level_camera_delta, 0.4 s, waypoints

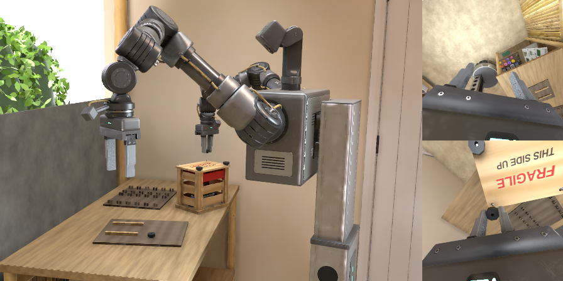R -13 378 2194, 0 100 0, -69 0 -72, 26. L -205 236 1097, 1 100 0, -62 1 78, 80. Base. Camera 618, 0 15 99, 100 -2 0

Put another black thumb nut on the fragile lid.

R500514499500500500474 L500500500 B500500500
